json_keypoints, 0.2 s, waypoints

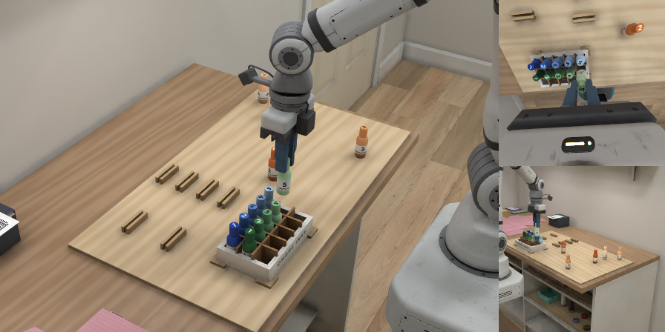R 403 164 161, 0 0 -100, 4 -100 0, 16. Camera -103 1093 894, 43 -69 -58, -84 -55 3
{"arm": {"points": [403.6, 163.6, 281.5, 402.5, 181.8, 161.5, 404.0, 146.0, 161.4]}}

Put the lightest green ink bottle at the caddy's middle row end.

{"arm": {"points": [401.8, 164.9, 255.1, 400.8, 175.4, 135.1, 401.6, 155.4, 135.0]}}
